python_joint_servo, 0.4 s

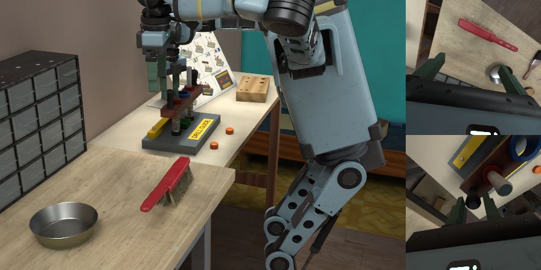R joints 109 17 -87 97 88 -93 -57, 457 -24 207, 0 0 -100, -68 -73 0, 37. L joints 8 123 22 101 123 -91 21, 408 438 404, 0 0 -100, 0 100 0, 110. Torso joints 456. Base. Camera 181 1633 786, 9 -91 -40, -99 -10 0
right.servo_j([1.895, 0.295, -1.523, 1.690, 1.543, -1.615, -1.000])
right.gripper.move(0.037)
left.servo_j([0.148, 2.140, 0.388, 1.767, 2.143, -1.584, 0.375])
left.gripper.move(0.110)
torso.move(0.456)
base.move(0.000, 0.000, 0.000)

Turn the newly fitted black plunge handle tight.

right.servo_j([1.899, 0.296, -1.528, 1.692, 1.546, -1.610, -1.839])
